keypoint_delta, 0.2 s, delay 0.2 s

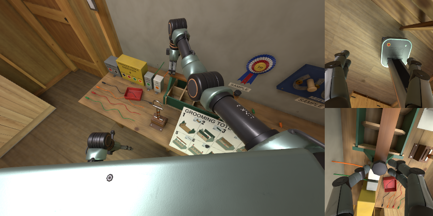R 67 487 560, 0 100 -1, -21 -1 -98, 40, tips 0 -29 145, 12 28 147, -12 28 146. L -266 713 115, 0 100 0, 100 0 6, 126, tips 0 75 145, 12 -74 147, -12 -74 147. Base. Camera 742, 0 87 50, 100 0 0

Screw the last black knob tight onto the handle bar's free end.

R500500500493500506507501495t500500500i500500500m500500500 L500500500 B500500500
